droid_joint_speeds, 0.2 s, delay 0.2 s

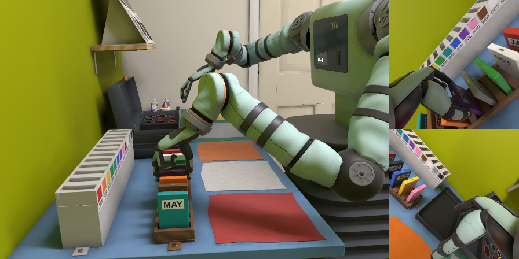R joints 44 67 -37 137 80 -108 104, 415 -215 179, 0 0 -100, 100 0 0, 81, tips 13 -10 103, 18 89 104, 3 90 105. L joints 26 20 -15 112 45 -111 65, 501 189 81, 0 0 -100, -100 -4 0, 33, tips 13 -8 105, 13 -71 106, 5 -37 56. Torso joints 281. Base. Camera 480 829 345, -4 -97 -25, -100 5 -3

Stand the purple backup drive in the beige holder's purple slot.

[0.00, 0.00, 0.00, 0.00, 0.00, 0.00, 0.00, 0.00, 0.000, 0.000, 0.000, 0.000, 0.000, 0.000, 0.000, 0.000, 0.000, 0.14, -0.09, 0.16, 0.12, 0.25, -0.45, 0.12, 0.78, 0.000, 0.000, 0.000, 0.000, 0.000, 0.000, 0.000, -0.005, -0.007, 0.000, 0.000, 0.000, 0.00]
